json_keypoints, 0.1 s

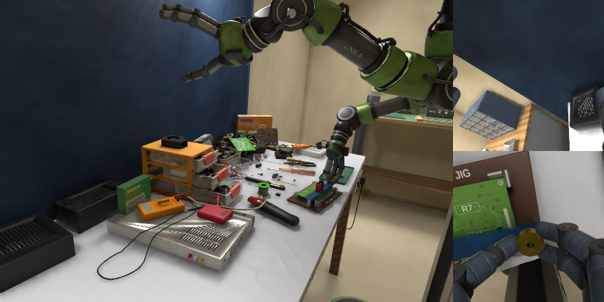R 301 -151 58, -1 0 -100, -32 -95 1, 14, tips 0 -16 144, 12 15 145, -12 14 145. L 561 444 495, 93 35 -9, 12 -54 -83, 126, tips 0 75 145, 12 -74 147, -12 -74 147. Base. Camera 170 945 475, 45 -84 -30, -87 -49 3
{"right": {"points": [302.4, -150.1, 178.4, 306.3, -134.7, 58.3, 295.4, -166.7, 58.6], "thumb": [0.0, -16.2, 143.5], "index": [11.5, 15.3, 145.3], "middle": [-11.5, 14.3, 145.5]}, "left": {"points": [449.0, 401.5, 505.5, 570.0, 404.4, 434.1, 551.8, 482.9, 556.0], "thumb": [0.0, 75.2, 145.4], "index": [11.5, -74.1, 146.5], "middle": [-11.5, -74.1, 146.5]}, "base": [0.0, 0.0, 0.000]}

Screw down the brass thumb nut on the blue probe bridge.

{"right": {"points": [302.4, -151.2, 178.2, 309.3, -145.0, 58.1, 294.2, -158.1, 58.2], "thumb": [0.0, 2.4, 135.4], "index": [11.5, 2.2, 140.2], "middle": [-11.5, 1.1, 140.3]}, "left": {"points": [449.4, 401.8, 505.3, 570.3, 404.7, 433.8, 552.2, 483.2, 555.7]}, "base": [0.0, -0.1, 0.000]}
